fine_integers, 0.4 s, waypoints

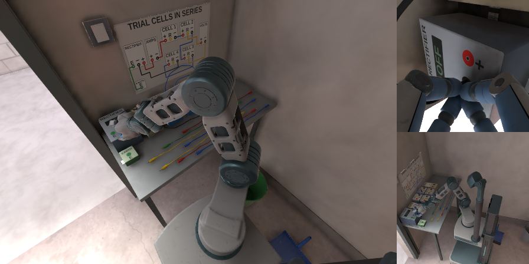R 613 120 123, 72 28 -63, -64 62 -45, 3, tips 0 -14 156, 8 0 153, 0 8 154, -12 0 156. Base. Head -34 50. Camera 4 120 695, 53 -36 -77, -56 -83 0
61253,12014,12274,-10777,19866,-1357,335,0,-1437,15581,787,0,15323,0,798,15367,-1209,0,15562,0,0,0,-5921,8726

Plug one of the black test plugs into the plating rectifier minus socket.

61301,12028,12470,-10777,19867,-1357,386,0,-1739,15679,1603,0,15631,0,1614,15674,-1611,0,15660,-2,0,-4,-5917,8726
